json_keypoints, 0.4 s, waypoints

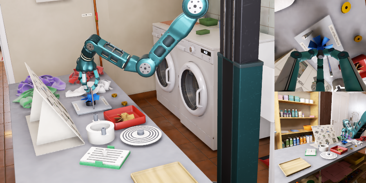R 548 -238 919, 0 0 -100, -61 79 0, 17, tips 0 -17 151, 15 9 151, -15 9 151. Base. Camera 625 1483 1514, -17 -92 -35, -98 20 -7
{"arm": {"points": [548.0, -238.3, 1038.8, 559.5, -253.2, 918.8, 536.7, -223.5, 918.8], "thumb": [0.0, -16.6, 150.9], "index": [14.9, 8.6, 151.2], "middle": [-14.9, 8.6, 151.3]}, "base": [0.0, 0.0, 0.000]}

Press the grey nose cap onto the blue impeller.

{"arm": {"points": [547.1, -238.9, 1035.1, 554.0, -247.8, 915.1, 540.3, -230.0, 915.1], "thumb": [0.0, 1.2, 140.8], "index": [-7.8, -4.7, 135.8], "middle": [8.7, -4.6, 135.1]}}
